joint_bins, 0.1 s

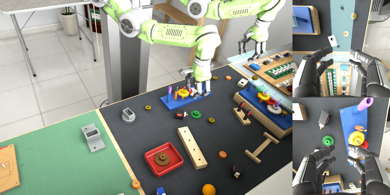R joints -29 0 47 55 47 -124 -97, 482 40 92, 1 7 -100, -98 18 1, 31, tips 18 -23 147, 18 23 146, -18 23 147, -18 -23 147. L joints 30 -15 61 67 61 -148 30, 427 396 148, 0 0 -100, -100 1 0, 38, tips 19 26 146, 18 -27 146, -18 -27 146, -18 27 145. Torso joints 733. Base. Camera 953 -506 688, -61 39 -69, 49 87 6

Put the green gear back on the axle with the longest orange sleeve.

132 143 114 120 127 135 94 62 128 128 128 128 128 128 128 128 128 128 128 128 128 128 128 128 128 128 128 46 128 128 128 128 128 128 128 128 128 128 128 128 128 128 128 128
